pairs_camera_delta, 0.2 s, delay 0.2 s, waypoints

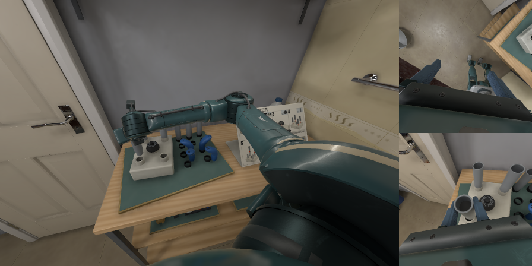R -265 10 532, -47 14 87, 80 -35 49, 34. L -510 39 37, 0 81 58, 75 -38 53, 110. Base. Head -41 36. Camera 549, 0 -81 -58

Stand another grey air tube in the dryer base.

R: position x=-7 y=+17 z=+5 rotation rx=+0.0 ry=-0.3 rz=+0.1 grip=-5 | L: position x=+0 y=+1 z=+0 | base forward=-1 left=+0 turn_left=+0.0 | head pan=+0.3 tilt=-0.1
